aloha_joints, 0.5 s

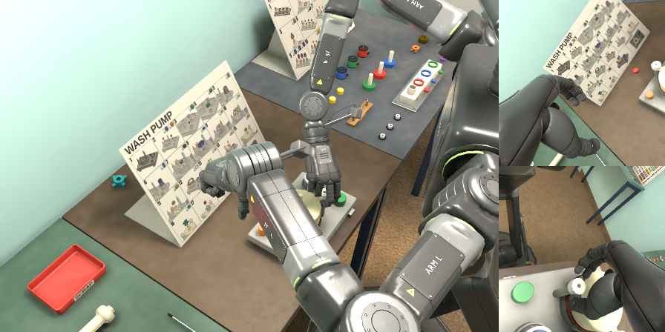R joints 114 8 -145 112 0 22 70, 278 4 949, 1 1 -100, -55 83 0, 33, tips 14 23 124, 24 70 125, 7 71 125, -10 40 66, -22 40 59. L joints 111 72 -101 118 96 -58 7, 421 252 1143, 1 0 -100, -77 64 0, 62, tips 15 -8 124, 24 -85 125, 7 -85 125, -10 -41 66, -22 -39 60. Torso joints 386. Base. Camera 170 861 1927, 23 -65 -72, -94 -34 1
[1.941, 1.255, -1.759, 2.053, 1.670, -1.018, 0.115, 0.65, 0.015, -0.008, 0.124, 0.024, -0.085, 0.125, 0.007, -0.085, 0.125, -0.010, -0.041, 0.066, -0.022, -0.039, 0.060, 1.997, 0.139, -2.524, 1.957, -0.004, 0.377, 1.226, 0.34, 0.014, 0.023, 0.124, 0.024, 0.070, 0.125, 0.007, 0.071, 0.125, -0.010, 0.040, 0.066, -0.022, 0.040, 0.059, 0.386, 0.000, 0.000, 0.000]

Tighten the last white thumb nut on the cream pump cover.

[1.942, 1.256, -1.759, 2.055, 1.671, -1.019, 0.116, 0.65, 0.015, -0.008, 0.124, 0.024, -0.086, 0.125, 0.007, -0.085, 0.125, -0.010, -0.041, 0.066, -0.021, -0.039, 0.060, 1.720, 0.071, -2.149, 1.632, -0.746, 1.218, 1.081, 0.34, 0.014, 0.023, 0.124, 0.024, 0.070, 0.125, 0.007, 0.070, 0.125, -0.010, 0.040, 0.066, -0.021, 0.039, 0.060, 0.386, 0.000, 0.000, 0.000]
